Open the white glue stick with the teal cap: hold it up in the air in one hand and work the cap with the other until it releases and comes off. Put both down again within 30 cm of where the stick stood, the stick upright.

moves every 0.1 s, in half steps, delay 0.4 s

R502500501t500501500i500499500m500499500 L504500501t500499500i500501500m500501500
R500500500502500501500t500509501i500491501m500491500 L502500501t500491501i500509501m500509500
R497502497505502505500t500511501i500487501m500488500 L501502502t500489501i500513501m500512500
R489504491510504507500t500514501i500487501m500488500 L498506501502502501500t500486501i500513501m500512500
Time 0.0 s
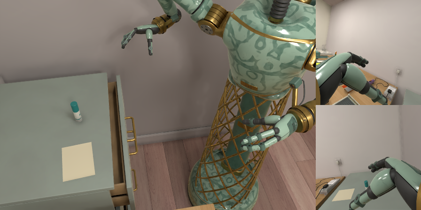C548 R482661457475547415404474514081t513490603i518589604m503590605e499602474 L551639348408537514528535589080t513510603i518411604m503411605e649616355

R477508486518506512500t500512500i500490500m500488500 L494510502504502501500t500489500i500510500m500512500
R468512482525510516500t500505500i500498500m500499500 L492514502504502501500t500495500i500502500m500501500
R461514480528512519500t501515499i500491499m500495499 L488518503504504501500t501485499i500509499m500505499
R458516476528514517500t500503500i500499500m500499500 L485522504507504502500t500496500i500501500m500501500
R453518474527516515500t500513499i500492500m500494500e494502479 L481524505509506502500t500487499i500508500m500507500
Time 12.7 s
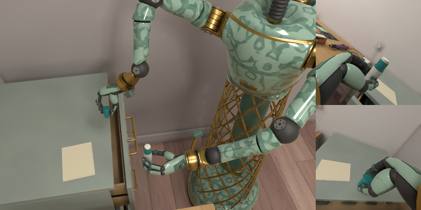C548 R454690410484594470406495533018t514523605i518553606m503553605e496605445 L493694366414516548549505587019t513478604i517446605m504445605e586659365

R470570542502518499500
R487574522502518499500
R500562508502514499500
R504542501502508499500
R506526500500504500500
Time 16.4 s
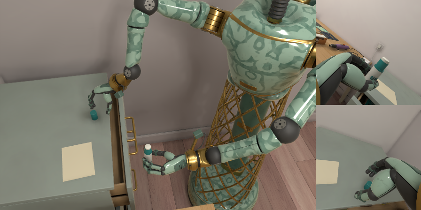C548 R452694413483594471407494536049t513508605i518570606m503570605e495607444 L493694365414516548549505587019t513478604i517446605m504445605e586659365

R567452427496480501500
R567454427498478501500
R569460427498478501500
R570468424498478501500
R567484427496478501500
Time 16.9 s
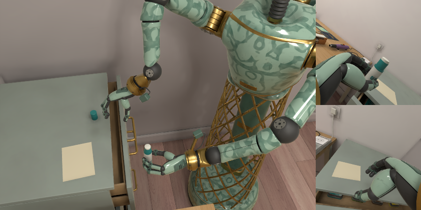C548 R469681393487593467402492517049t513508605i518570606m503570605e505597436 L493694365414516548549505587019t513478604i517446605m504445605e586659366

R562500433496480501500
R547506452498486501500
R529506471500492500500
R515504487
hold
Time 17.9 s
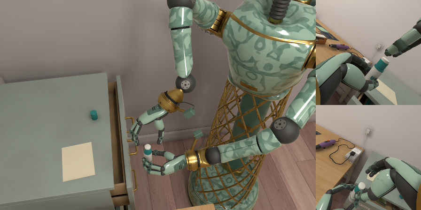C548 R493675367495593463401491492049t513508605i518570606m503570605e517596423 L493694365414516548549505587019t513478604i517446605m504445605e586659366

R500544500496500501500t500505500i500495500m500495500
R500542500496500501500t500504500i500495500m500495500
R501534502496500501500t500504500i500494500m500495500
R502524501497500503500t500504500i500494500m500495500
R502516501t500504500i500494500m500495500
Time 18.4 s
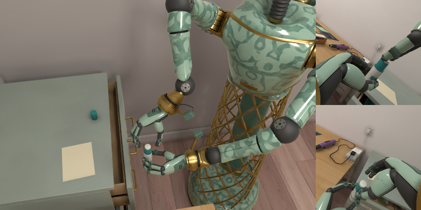C548 R493679367494592461401491492041t513513605i518567606m503566605e515599421 L493694366414516548549505587019t513478604i517446605m504445605e586659366

R504508501498500501500t500505500i500493500m500495500
Rt500505500i500493500m500495500 Lt502488497m499505498
Rt500505500i500493500m500495500
Rt500500499i500498499m500495500
Rm500497500
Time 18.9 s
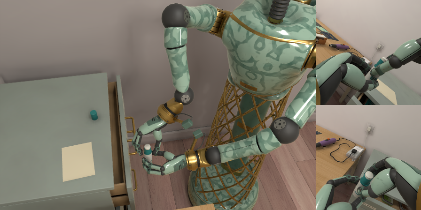C548 R492687366493591458401489492026t513519605i518557606m503558605e513606417 L493694366414516548549505587019t513478604i517446605m504445605e586659366

Rt500508498i500493498m500499499
Rt501513498i500490498m500498499 Lt501490498i500506498m500503499
Rt501513498 Lt500497500i500502500m500501500
Rm500497499 Lt500501500i500499500m500499500
Ri499490497 Lt500502500i500498500m500498500
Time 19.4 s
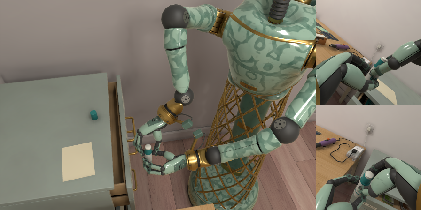C548 R492688366493590458401489493021t513520604i518554606m503553606e513606417 L493694366414516548549505587019t513478604i517447605m503446605e586659366

Lt500503500i500497500m500496500
Rt501512497 Lt500504500i500496500m500495500
Lt500511500i500487500m500488500
Lt500516500i500481500m501484500
Rt502513496 Lt500513500m501486500
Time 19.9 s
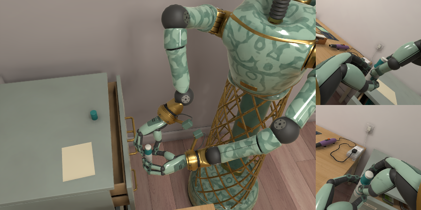C548 R492688366493590458401489493018t513522605i518553606m503553605e513606417 L493694365414516548549505587022t513480605i517445605m502445605e586659366

Ri499489496
Rm501496498
Rt502514496
L507498502
Ri499490497m500497499 L512498499
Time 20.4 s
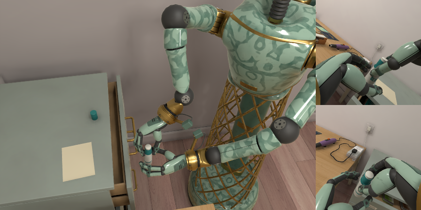C548 R492688366493590458401489493018t512522605i518553606m503553605e513606417 L493694366414516548549505587057t513496605i517426606m503427605e586659366

R501500504t503515496 L521496494
R494502510500502500500 L534496487
R484504517500506500500i499489497 L542498480e532498472
R465506530500510500500t502516496i499488496 L553498475e541498468
R446508546502516499500 L559496473
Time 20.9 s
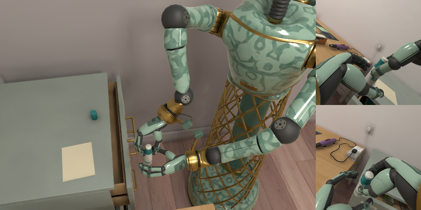C548 R492688366493590458401489493018t512522605i518552606m504553605e513606417 L493694365414516548549505587060t513498605i517424605m503425605e586659365

R433510558502520499500 L546496479
R426512562500522500500 L530498488
R423514565500522500500 L515498496
R425514565501522498500
R424512563502522499500e468520534
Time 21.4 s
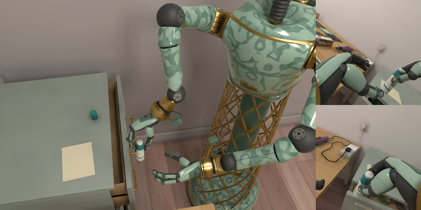C548 R484689373491591459401490500018t513522605i518552606m504553605e509606421 L505694359414516548549505587060t513498605i517424605m503425605e596657357

R426512562500522500500e471522531
R426512562500520500500e476524525
R428514562502520499500
R428518562502522499500
R433526558502522499500
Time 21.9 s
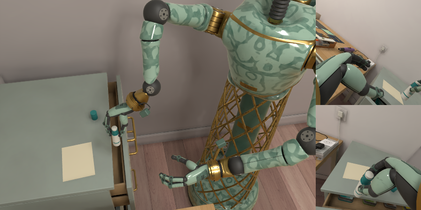C548 R460693391484591462403492522018t513522605i518552606m504553605e498610433 L508694357414516548549505587060t513498605i517424605m503425605e599656355

R452544542500520500500
R474558526501518502500
R491552511501514502500
R503536503500508500500
R507524502500504500500 L505498503
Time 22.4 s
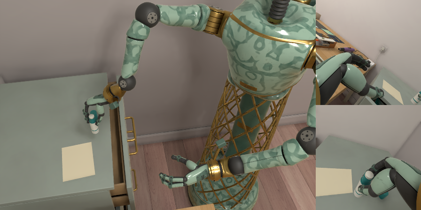C548 R441698406479592466408493539018t513522605i518552606m504553605e494616437 L508694357414516548549505587060t513498605i517424605m503425605e599656355

R507516502
R505508503
hold
hold
hold
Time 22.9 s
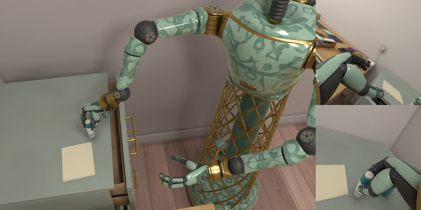C548 R437711409475592469413493548018t513522605i518552606m504553605e493628434 L508694357414516548549505587060t513498605i517424605m503425605e600656355

hold
L502500501
L501500502
hold
Rt503515496
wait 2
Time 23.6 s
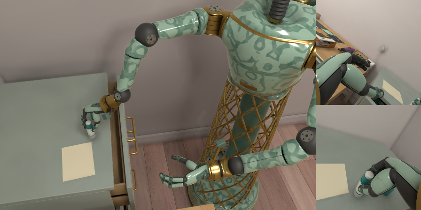C548 R437712409475592469413493548018t513522605i518552606m504553605e493629433 L508694357414516548549505587060t513498605i517424605m503425605e599656355

Rt501508498i500494498m500498499
Rt499500500i500499500m500501500
Rt500499500i500501500m500502500
Rt500498500i500503500m500503500
Rt500497500i500504500m500504500
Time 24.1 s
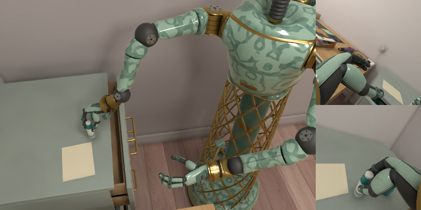C548 R437712409475592469413493548019t513521605i518553606m503553605e493629433 L508694357414516548549505587060t513498605i517424605m503425605e599656355

Rt500493499i500511499m500508500
Rt500486499i499517499m500515500
Rt500484500i499518499m500516500
Rt500489500m500513500
Ri500505500
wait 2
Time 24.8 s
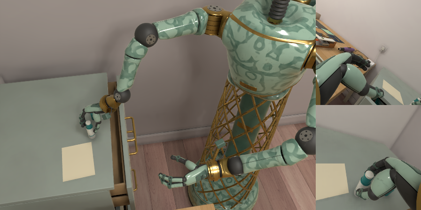C548 R437712409475592469413493548043t513511604i518568606m503566605e493629433 L508694357414516548549505587060t513498605i517424605m503425605e599656355

R505494503
R505486503
R505474503
R505464503
R507450504
R510432506
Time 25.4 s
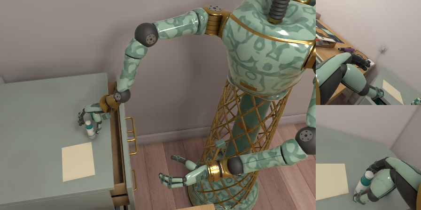C548 R437711409475592469413493548060t513503604i518576605m503575605e493628434 L508694357414516548549505587060t513498605i517424605m503425605e599656355

R517424508
R528428511
R530444512
R524462512
R514480506
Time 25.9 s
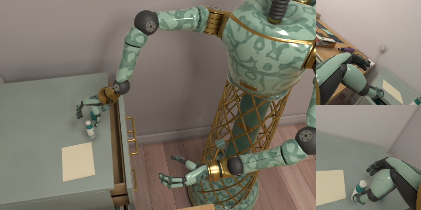C548 R438700409475592469413493548060t513503604i518576605m503575605e494618436 L508694357414516548549505587060t513498605i517424605m503425605e599656355

hold
hold
hold
hold
R505498503
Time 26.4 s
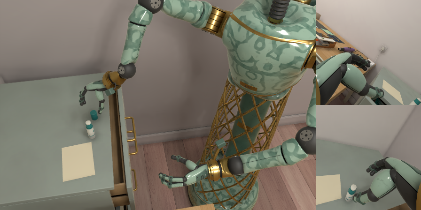C548 R443687412475592469413493548060t513503604i518576605m503575605e497606441 L508694357414516548549505587060t513498605i517424605m503425605e599656355

hold
hold
hold
hold
hold
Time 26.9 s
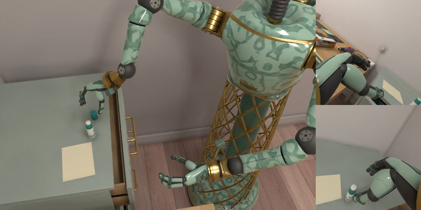C548 R443687412475592469413493548060t513503604i518576605m503575605e497606441 L508694357414516548549505587060t513498605i517424605m503425605e599656355

hold
hold
hold
hold
hold
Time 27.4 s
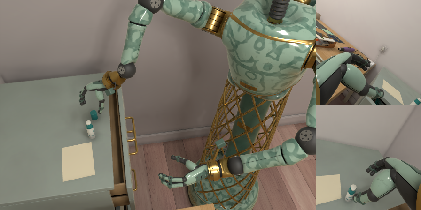C548 R443687412475592469413493548060t513503604i518576605m503575605e497606441 L508694357414516548549505587060t513498605i517424605m503425605e599656355

done
